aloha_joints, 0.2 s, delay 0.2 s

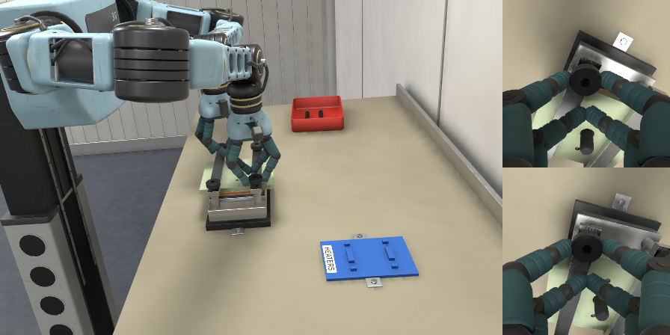R joints 95 40 -107 118 86 -76 -117, 390 -110 100, 0 0 -100, -96 -26 0, 22, tips 18 -18 131, 19 20 131, -19 6 126, -19 -6 126. L joints 72 27 -88 123 -107 93 120, 317 30 98, 0 -1 -100, 91 42 -1, 22, tips 19 18 130, 19 -20 131, -19 -6 126, -19 6 127. Torso joints 778. Base. Camera 459 -1001 530, -7 90 -42, 99 4 -9
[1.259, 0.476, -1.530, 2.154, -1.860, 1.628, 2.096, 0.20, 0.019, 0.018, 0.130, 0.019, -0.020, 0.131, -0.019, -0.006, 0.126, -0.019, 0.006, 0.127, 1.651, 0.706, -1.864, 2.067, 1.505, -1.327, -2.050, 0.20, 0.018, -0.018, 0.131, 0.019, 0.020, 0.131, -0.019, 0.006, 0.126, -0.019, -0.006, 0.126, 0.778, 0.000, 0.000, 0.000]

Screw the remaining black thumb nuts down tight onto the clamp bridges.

[1.342, 0.477, -1.626, 2.216, -1.824, 1.565, 1.037, 0.07, 0.019, 0.002, 0.124, 0.019, 0.006, 0.120, -0.019, 0.004, 0.121, -0.019, -0.004, 0.122, 1.622, 0.709, -1.836, 2.000, 1.506, -1.343, -0.965, 0.06, 0.018, -0.002, 0.125, 0.019, -0.003, 0.121, -0.019, -0.002, 0.122, -0.019, 0.001, 0.123, 0.781, 0.000, 0.000, 0.000]
